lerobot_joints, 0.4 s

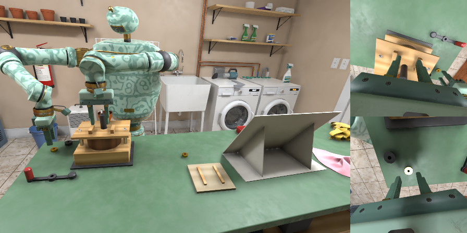R joints 107 61 -121 112 -117 80 -73, 433 -316 62, 0 -1 -100, 98 20 -1, 40. L joints 105 -9 -96 55 133 -106 -78, 530 -82 192, 1 0 -100, 8 -100 0, 40. Torso joints 313. Base. Camera 1195 81 493, -90 18 -39, 17 98 6
{"right_j1.pos": 107.2, "right_j2.pos": 61.0, "right_j3.pos": -120.8, "right_j4.pos": 112.3, "right_j5.pos": -117.5, "right_j6.pos": 80.0, "right_j7.pos": -73.1, "right_grip.pos": 36, "left_j1.pos": 105.1, "left_j2.pos": -9.2, "left_j3.pos": -96.3, "left_j4.pos": 54.5, "left_j5.pos": 133.4, "left_j6.pos": -106.4, "left_j7.pos": -78.2, "left_grip.pos": 37, "t1.pos": 312.6, "forward.pos": 0.0, "left.pos": 0.0, "turn_left.pos": 0.0}

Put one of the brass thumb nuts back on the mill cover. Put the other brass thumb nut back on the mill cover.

{"right_j1.pos": 105.5, "right_j2.pos": 60.3, "right_j3.pos": -120.8, "right_j4.pos": 111.6, "right_j5.pos": -118.1, "right_j6.pos": 78.1, "right_j7.pos": -71.8, "right_grip.pos": 36, "left_j1.pos": 106.6, "left_j2.pos": 3.9, "left_j3.pos": -102.0, "left_j4.pos": 62.1, "left_j5.pos": 133.7, "left_j6.pos": -100.8, "left_j7.pos": -65.0, "left_grip.pos": 37, "t1.pos": 312.5, "forward.pos": 0.0, "left.pos": 0.1, "turn_left.pos": 0.0}
